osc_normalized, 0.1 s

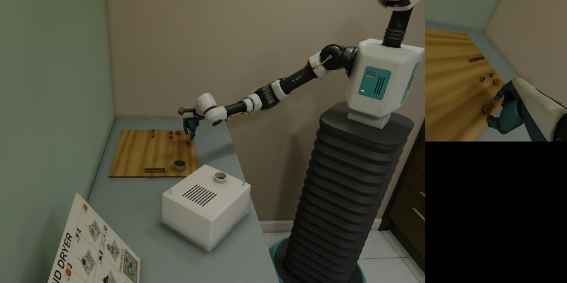R 340 -648 54, 0 0 -100, -36 -93 0, 21, tips 15 21 124, 15 72 125, 6 43 75, -10 40 66, -21 39 60. Base. Camera 1351 229 761, -71 -52 -48, -62 78 8

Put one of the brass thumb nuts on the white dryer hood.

[0.004, 0.001, -0.022, 0.001, 0.000, 0.007, 0.55, 0.000, 0.000, 0.000, 0.000, 0.000, 0.000, 0.000, 0.000, 0.000, 0.000, 0.000, 0.000, 0.000, 0.000, 0.000, 0.000, 0.000, 0.000]
